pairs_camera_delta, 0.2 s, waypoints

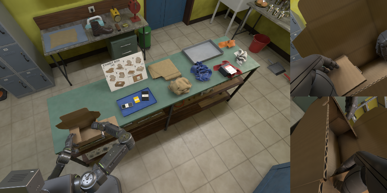R -442 281 1411, -15 24 96, -98 -14 -12, 0, tips 10 36 101, 18 45 106, 3 45 105, -10 47 101, -23 49 91. L -571 361 1298, 16 9 98, 41 90 -15, 81, tips 12 8 102, 19 -88 104, 3 -97 103, -12 -95 100, -23 -88 86. Base. Camera 2177, -1 -53 -85

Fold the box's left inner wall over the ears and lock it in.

R: position x=+0 y=+7 z=+8 rotation rx=-0.9 ry=+0.1 rz=-0.5 thumb thumb_x=+6 thumb_y=+22 thumb_z=-11 index index_x=-2 index_y=-18 index_z=-9 middle middle_x=+1 middle_y=-9 middle_z=-4 ring ring_x=+0 ring_y=-2 ring_z=+0 little little_x=-1 little_y=+0 little_z=+0 | L: position x=+6 y=+4 z=+12 rotation rx=-2.8 ry=-4.3 rz=+11.7 grip=-9 thumb thumb_x=+2 thumb_y=-2 thumb_z=+1 index index_x=+0 index_y=+1 index_z=+0 middle middle_x=+1 middle_y=+10 middle_z=+3 ring ring_x=+3 ring_y=+6 ring_z=+2 little little_x=+0 little_y=+0 little_z=+0 | base forward=+0 left=+0 turn_left=+0.0
